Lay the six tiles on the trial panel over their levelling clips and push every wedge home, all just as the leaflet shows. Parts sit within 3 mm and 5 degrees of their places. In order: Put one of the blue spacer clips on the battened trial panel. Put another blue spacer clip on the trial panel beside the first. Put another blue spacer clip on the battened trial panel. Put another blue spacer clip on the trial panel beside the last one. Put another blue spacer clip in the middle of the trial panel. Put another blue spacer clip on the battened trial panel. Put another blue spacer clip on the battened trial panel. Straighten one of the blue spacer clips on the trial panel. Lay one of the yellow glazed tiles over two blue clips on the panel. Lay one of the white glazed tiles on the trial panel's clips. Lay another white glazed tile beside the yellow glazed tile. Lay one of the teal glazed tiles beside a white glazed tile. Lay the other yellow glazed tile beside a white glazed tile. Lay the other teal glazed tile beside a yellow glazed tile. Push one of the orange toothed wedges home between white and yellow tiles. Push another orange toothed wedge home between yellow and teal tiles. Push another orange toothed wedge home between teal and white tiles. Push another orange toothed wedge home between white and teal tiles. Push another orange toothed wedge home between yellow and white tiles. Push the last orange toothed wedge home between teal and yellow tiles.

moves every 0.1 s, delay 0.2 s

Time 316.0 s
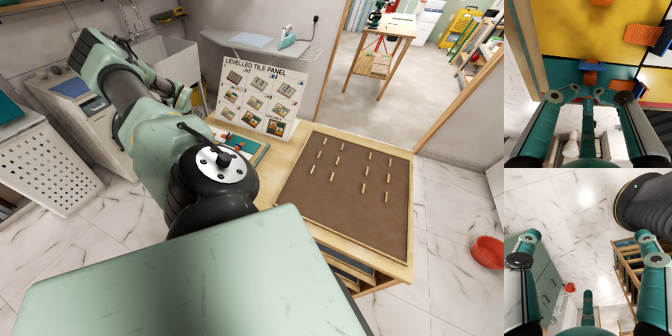C550 R617594145500600500467500594142t500418647i571541647m429541647e563533101 L437646399496600491599506514002t500508645i507498644m489494647e428541353 E571550

L502500506t501492495i491503495m510509493
L501500503t500497498i496501498m504504497
L500500501500501499500t500501500i501500500m499500500
L500498499503504498500t500502500i502499500m499499500
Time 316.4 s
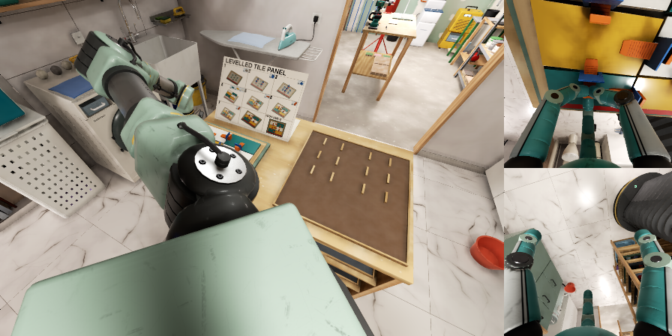C550 R617594145500600500467500594142t500418647i571541647m429541647e563533101 L439647402496600494599504514002t500508645i507498644m489494647e429542354 E571550

L499495498506509496500t500503500i503498500m498499500
L499495498506509497500t500504500i503498500m497498500
L499496499504505498500t500512500i510493501m491495499
L500498499t500520501i517488502m485491500
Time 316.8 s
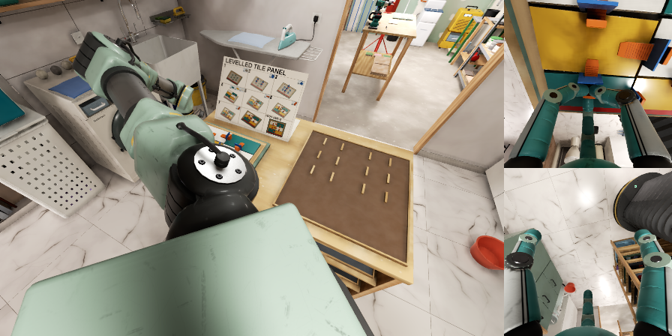C550 R617594145500600500467500594142t500418647i571541647m429541647e563533101 L439647402498600497600502509007t500510645i509498644m487493647e428542352 E571550

Lt500519501i517488502m486492500
hold
hold
hold
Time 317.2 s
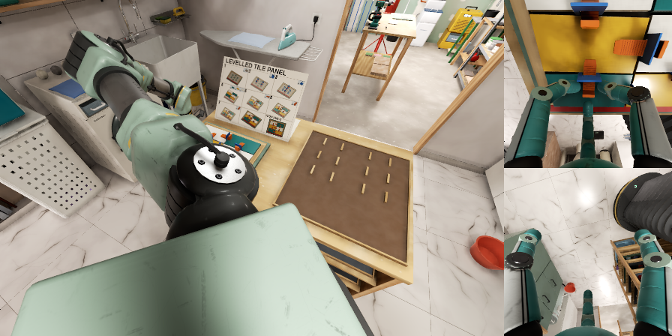C550 R617594146500600500467500594142t500418647i571541647m429541647e563533101 L439646403500600500600500505033t500525646i520490646m477487646e426541351 E571550

Li501499500
hold
L500500501
L504502506
L508503511
